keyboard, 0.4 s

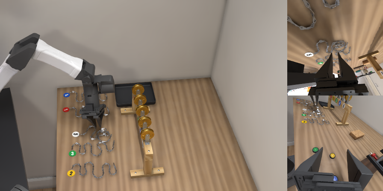R -122 1187 604, 39 43 82, 92 -18 -34, 75. L -140 1222 1101, 11 86 -50, 98 -18 -9, 17. Camera 1269, 3 69 72, 100 -4 0

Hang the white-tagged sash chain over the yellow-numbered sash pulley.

L> a2 f28 s2 j2
